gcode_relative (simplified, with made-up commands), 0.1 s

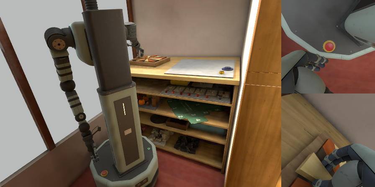R 472 -521 863, 7 1 -100, 30 -95 1, 24, tips 13 19 105, 20 57 106, 5 56 106, -8 36 47. L -78 202 419, -92 0 -39, -39 -1 92, 81, tips 13 10 103, 18 -89 104, 3 -90 105, -11 -90 102. Base. Camera -874 279 1144, 80 -45 -40, -53 -84 -10

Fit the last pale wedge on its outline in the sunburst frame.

T1 G91 G1 X-2.2 Y-0.6 Z0.1 A0.0 B0.0 C0.0 S9.3
